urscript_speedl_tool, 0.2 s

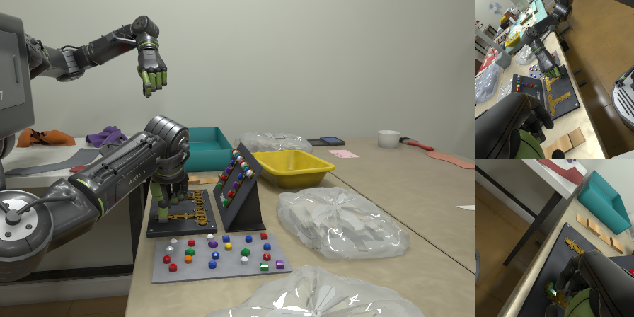R -158 321 793, 0 100 2, -18 -2 98, 10, tips 17 29 106, 18 64 104, 7 43 74, -10 40 66, -22 39 59. L -259 100 1159, 0 100 0, -32 0 95, 17, tips 17 -25 106, 17 -70 108, 6 -44 74, -10 -40 66, -21 -39 59. Base. Camera 1098, 0 23 97, 100 0 0

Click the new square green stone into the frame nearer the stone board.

speedl(in_tool([-0.002, 0.001, 0.012, 0.00, 0.00, 0.00]), a=5) # right
rq_move(226) # right
set_thumb([0.000, 0.000, 0.000]) # right
set_index([-0.001, 0.004, 0.006]) # right
set_middle([0.000, 0.000, 0.000]) # right
set_ring([0.000, 0.000, 0.000]) # right
set_little([0.000, 0.000, 0.000]) # right
speedl(in_tool([0.002, 0.003, 0.000, 0.00, 0.00, 0.00]), a=5) # left
rq_move(209) # left
set_thumb([0.000, 0.000, 0.000]) # left
set_index([0.000, 0.000, 0.000]) # left
set_middle([0.000, 0.000, 0.000]) # left
set_ring([0.000, 0.000, 0.000]) # left
set_little([0.000, 0.000, 0.000]) # left
set_base([0.000, 0.000, 0.00])
